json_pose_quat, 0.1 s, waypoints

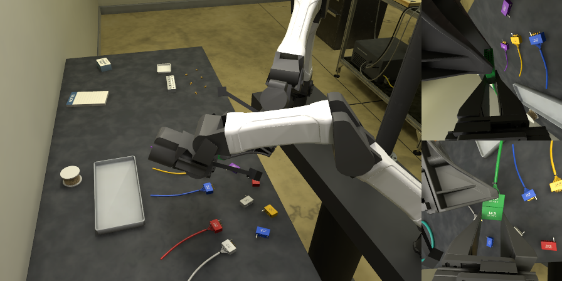R 413 -33 156, 62 21 -76, -45 -69 -56, 31. L 445 -46 155, -18 -83 -52, 36 44 -82, 11. Camera 665 611 736, -25 -75 -61, -95 31 0
{"right": {"position": [0.413, -0.033, 0.156], "rotation": [0.221, -0.879, 0.326, -0.269], "gripper": 0.031}, "left": {"position": [0.445, -0.046, 0.155], "rotation": [0.013, 0.207, 0.848, -0.488], "gripper": 0.011}}

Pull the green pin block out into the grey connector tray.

{"right": {"position": [0.392, -0.007, 0.152], "rotation": [0.242, -0.894, 0.294, -0.235], "gripper": 0.021}, "left": {"position": [0.462, -0.053, 0.159], "rotation": [0.057, 0.230, 0.838, -0.491], "gripper": 0.001}}
